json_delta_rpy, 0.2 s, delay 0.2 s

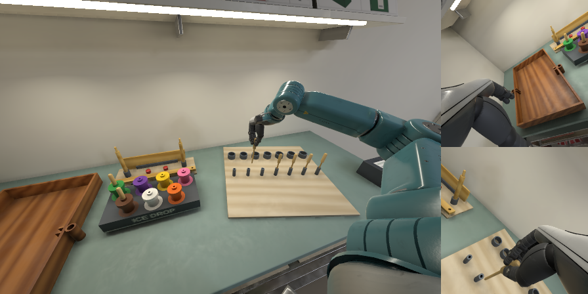R 480 -471 203, 0 0 -100, 94 -35 0, 2, tips 16 37 124, 24 52 125, 6 58 125. L 388 391 315, 0 0 -100, -100 0 0, 96, tips 15 12 123, 21 -106 124, 4 -106 125. Base. Head -38 33. Camera 171 -55 504, 66 -52 -54, -62 -79 0

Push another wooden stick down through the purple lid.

{"right": {"position": {"x": 19.3, "y": 42.0, "z": 8.0}, "grip": 0.00}}
